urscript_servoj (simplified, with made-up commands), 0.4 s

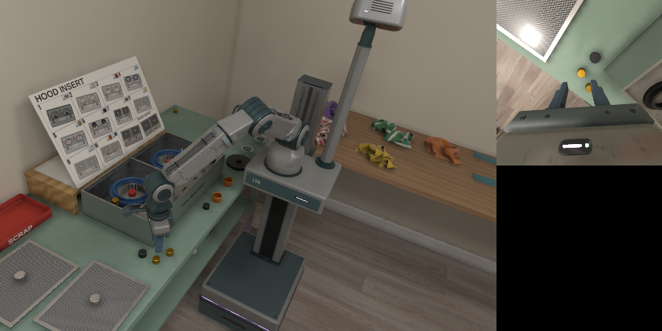R joints 7 56 -21 72 21 56 12, 662 -199 936, 0 0 -100, -68 -73 0, 44. Torso joints 592. Base. Camera 1362 277 1834, -79 -26 -56, -41 90 16
servoj([0.1149, 0.9745, -0.3673, 1.2550, 0.3640, 0.9809, 0.2119])
rq_move(154)
set_torso([0.592])
set_base([0.000, 0.000, 0.0000])

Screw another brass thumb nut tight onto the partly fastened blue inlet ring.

servoj([0.1286, 1.0092, -0.3361, 1.2624, 0.3618, 0.9266, 0.1445])
set_base([0.000, 0.000, -0.0001])
